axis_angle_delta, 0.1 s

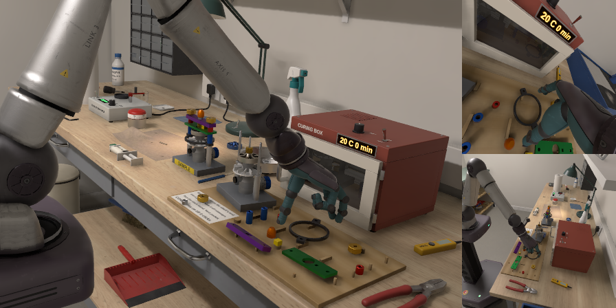R 570 -108 55, 0 0 -100, 94 -34 0, 96, tips 15 -12 123, 23 102 126, 6 106 126, -10 40 66, -22 39 60. Base. Camera -97 -702 456, 58 75 -31, 80 -59 7

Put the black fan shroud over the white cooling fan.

position: 0.3 0.2 -0.6; rotation: -0.02 0.05 -1.00 1.0; gripper: 9.3; thumb: 0.0 0.6 0.2; index: 0.1 -0.3 0.0; middle: 0.0 -0.5 0.0; ring: 0.0 0.0 0.0; little: 0.0 0.0 0.0
